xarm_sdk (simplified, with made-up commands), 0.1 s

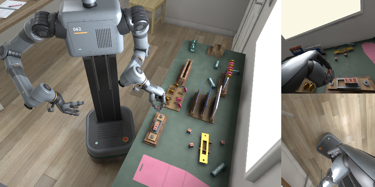R 278 -130 102, -10 91 -39, -20 -41 -89, 96, tips 17 -13 122, 29 106 123, 6 107 125, -18 107 121. L 364 292 145, 32 8 -94, -14 -98 -13, 3, tips 17 -32 123, 25 -59 125, 6 -45 63, -14 -42 56. Base. Camera 1030 73 1009, -66 12 -74, 16 99 2
right.set_servo_cartesian([278.1, -129.5, 101.6, -113.8, 12.8, 0.8])
right.set_gripper_position(850)
right.move_thumb(16.9, -12.7, 121.9)
right.move_index(29.1, 106.0, 123.5)
right.move_middle(5.6, 107.0, 124.6)
right.move_ring(-18.0, 106.8, 121.1)
left.set_servo_cartesian([364.5, 291.7, 144.6, -172.3, -17.9, -10.2])
left.set_gripper_position(30)
left.move_thumb(16.5, -32.2, 123.3)
left.move_index(24.6, -59.3, 124.7)
left.move_middle(5.6, -44.9, 63.2)
left.move_ring(-13.5, -42.4, 56.3)
base.move(0.0, 0.0, 0.0)

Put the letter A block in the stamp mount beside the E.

right.set_servo_cartesian([279.5, -129.6, 101.1, -113.8, 12.9, 0.8])
right.move_thumb(16.8, -12.7, 121.9)
left.set_servo_cartesian([366.0, 291.7, 143.9, -172.3, -17.8, -10.2])
left.set_gripper_position(0)
left.move_thumb(20.2, -48.1, 118.3)
left.move_index(23.6, -43.6, 118.2)
left.move_middle(5.6, -44.4, 63.4)
left.move_ring(-13.4, -42.4, 56.2)
